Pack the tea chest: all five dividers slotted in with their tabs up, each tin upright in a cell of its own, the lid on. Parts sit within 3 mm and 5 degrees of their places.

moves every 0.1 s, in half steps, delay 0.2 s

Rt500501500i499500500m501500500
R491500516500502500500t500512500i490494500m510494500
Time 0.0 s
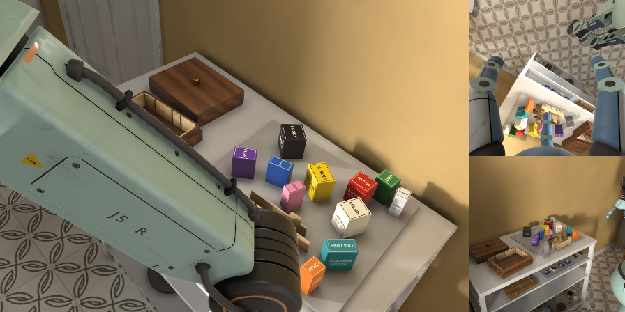C545 R509643296500600500426500567142t500418647i571541647m429541647e443522298

R475500537500504500500
R458500560500508500500t500511499i491495499m509495499
R447500579500510500500t500507499i491495499m509495499
R440500591500514500500t500506500i490495500m510495500
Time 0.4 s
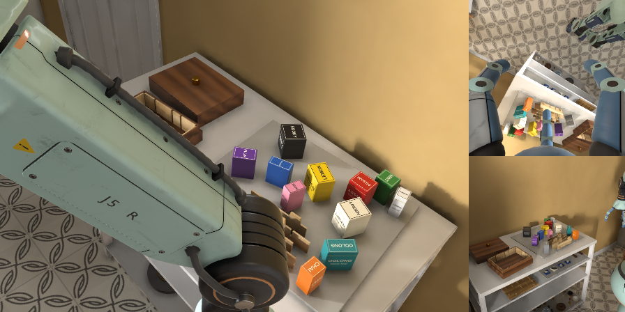C545 R505643301500600500427500568126t500429647i561535647m439535647e441522299

R434500598502516501500t500505500i490494500m510494500
R433500601502518501500t500506500i489494500m511494500
R431500601502518501500t500507500i490494500m510494500
R431500601504518502500t500508500i490494500m510494500
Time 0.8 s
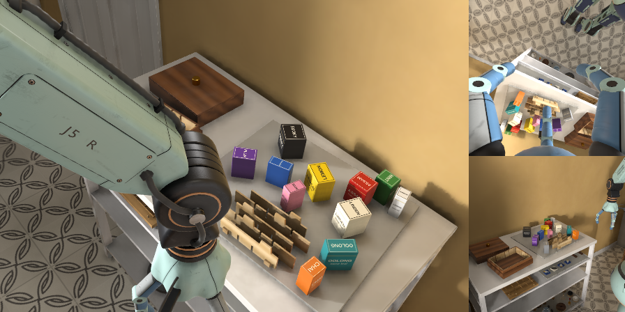C545 R491643322500600499435501576104t500437647i551529647m449529647e432519304

R432500603504520502500t500508500i490494500m510494500
R433500601502520501500t500509500i490494500m510494500
R433500601502518501500t500509500i490494500m510494500
R433500601503518503500t500510500i490494500m510494500
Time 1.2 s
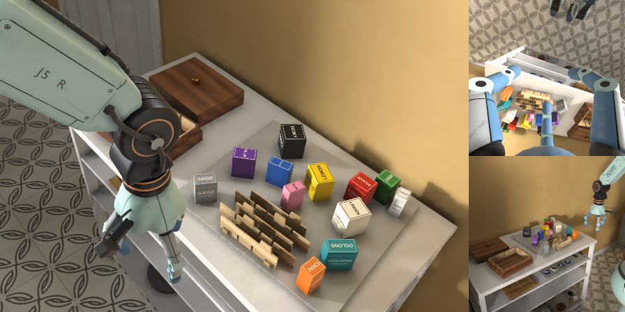C545 R477643344501600499447501585080t500446646i539522647m461522647e426518308

R436500599503516503500t500512500i489494500m510494500
R442500586504512502500t500512500i489494500m511494500
R451500575504508502500t500512500i489494500m511494500
R467500549501506503500t500512500i490494500m510494500
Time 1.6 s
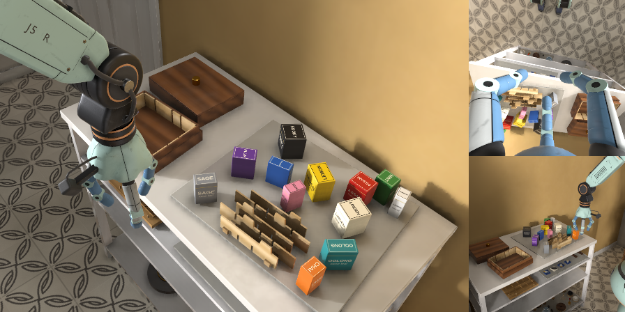C545 R462643365501600499458501591053t500459647i527516647m473516647e424519314

R486500522t500512500i495497500m505497500
R498500505502500501500t500512500i496497500m504497500
Rt500502500i497498499m503498499
Rt500506497i488493495m512493495
